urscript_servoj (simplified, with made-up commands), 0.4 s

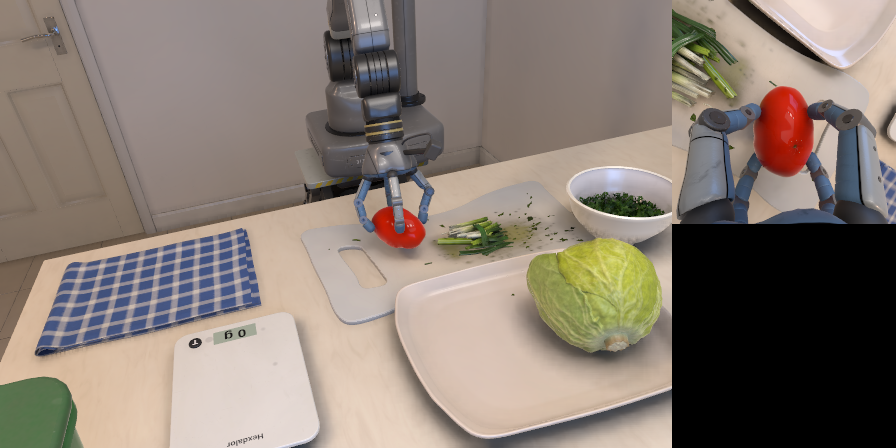R joints 7 22 119 2 16 92, 436 -47 69, 38 -4 -92, -18 -98 -3, 68, tips 0 -40 123, 40 0 123, 0 42 123, -41 0 123. Torso joints 220. Camera 1113 -252 521, -83 13 -53, 23 97 -11
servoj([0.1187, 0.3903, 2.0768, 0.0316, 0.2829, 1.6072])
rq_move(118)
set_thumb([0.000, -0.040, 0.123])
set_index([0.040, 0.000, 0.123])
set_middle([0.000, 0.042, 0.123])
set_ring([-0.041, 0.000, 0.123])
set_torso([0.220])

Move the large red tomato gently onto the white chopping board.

servoj([0.1186, 0.4412, 2.0994, 0.0215, 0.2156, 1.6212])
rq_move(147)
set_thumb([0.000, -0.034, 0.122])
set_index([0.030, 0.000, 0.121])
set_middle([0.000, 0.031, 0.122])
set_ring([-0.031, 0.000, 0.122])
